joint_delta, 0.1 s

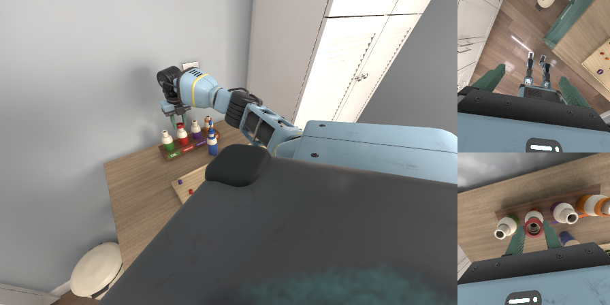R joints 92 47 -63 51 -112 92 25, 603 -510 1028, 12 -6 -99, -41 -91 1, 37. L joints 125 32 -69 110 120 -113 87, 341 132 1274, 0 0 -100, 0 -100 0, 110. Torso joints 491. Base. Head -60 42. Camera 91 -73 1421, 37 -64 -67, -87 -50 0

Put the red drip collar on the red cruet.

R486500499500501485501463 B500500500
